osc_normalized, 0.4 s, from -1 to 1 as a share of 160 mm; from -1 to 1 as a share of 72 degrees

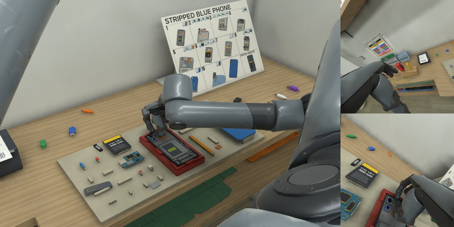R 532 -340 34, -1 0 -100, 80 -60 -1, 0, tips 17 36 107, 25 54 109, 6 44 68, -13 41 60. L 517 194 447, 0 0 -100, -100 0 0, 96, tips 17 13 122, 29 -106 123, 6 -107 125, -18 -107 121. Base. Camera 125 413 662, 36 -76 -55, -90 -43 1

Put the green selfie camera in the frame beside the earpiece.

[-0.020, -0.043, 0.056, 0.000, 0.000, -0.042, 1.00, -0.006, -0.032, 0.007, 0.000, 0.026, 0.007, 0.000, 0.000, 0.000, 0.000, 0.000, 0.000, 0.000, 0.000, 0.000, 0.000, 0.000, 0.000, -1.00, 0.000, 0.000, 0.000, 0.000, 0.000, 0.000, 0.000, 0.000, 0.000, 0.000, 0.000, 0.000, 0.000, 0.000, 0.000]
